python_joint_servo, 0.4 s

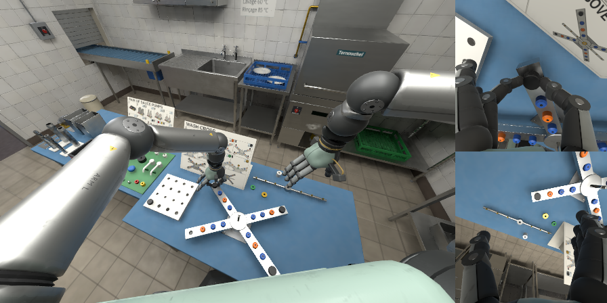R joints 139 63 -132 132 -79 17 63, 397 -324 335, 0 0 -100, 0 100 0, 126, tips 0 -75 145, 23 74 147, 0 74 147, -23 74 147. L joints 89 -4 -127 67 -60 12 -104, 553 8 84, -1 9 -100, 3 -100 -9, 22, tips 0 21 145, 23 -85 142, 0 -18 146, -23 -86 142. Torso joints 913. Base. Head -7 47. Camera 135 -12 779, 68 -8 -73, -12 -99 0
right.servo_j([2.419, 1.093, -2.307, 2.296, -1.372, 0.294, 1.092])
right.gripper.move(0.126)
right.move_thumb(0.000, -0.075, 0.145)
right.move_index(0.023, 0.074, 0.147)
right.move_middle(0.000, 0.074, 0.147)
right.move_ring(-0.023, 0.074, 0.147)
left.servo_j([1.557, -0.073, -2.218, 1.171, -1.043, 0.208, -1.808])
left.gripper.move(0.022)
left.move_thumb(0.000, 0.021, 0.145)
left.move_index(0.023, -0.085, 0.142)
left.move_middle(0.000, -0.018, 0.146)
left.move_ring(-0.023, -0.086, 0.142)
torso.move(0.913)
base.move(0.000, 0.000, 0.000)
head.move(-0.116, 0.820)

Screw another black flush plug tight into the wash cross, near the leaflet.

right.servo_j([2.417, 1.093, -2.308, 2.295, -1.370, 0.291, 1.092])
left.servo_j([1.532, -0.061, -2.167, 1.152, -1.091, 0.179, -1.763])
left.gripper.move(0.024)
left.move_thumb(0.000, 0.023, 0.145)
left.move_index(0.023, -0.086, 0.142)
left.move_middle(0.000, -0.019, 0.146)
left.move_ring(-0.023, -0.087, 0.142)
torso.move(0.914)
